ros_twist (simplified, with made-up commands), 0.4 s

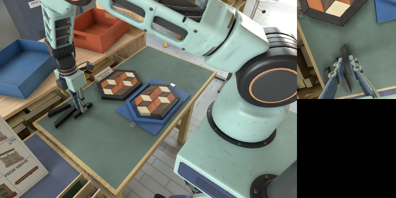R 586 84 745, -1 1 -100, -100 -3 1, 18. Base. Camera 28 350 1343, 43 -56 -71, -79 -61 0

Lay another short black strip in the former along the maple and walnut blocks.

twist: {linear: {x: 0.000, y: 0.000, z: 0.006}, angular: {x: 0.00, y: 0.00, z: 0.00}}
gripper: {position: 0.013}
cmd_vel: {linear: {x: 0.000, y: 0.000}, angular: {z: 0.000}}
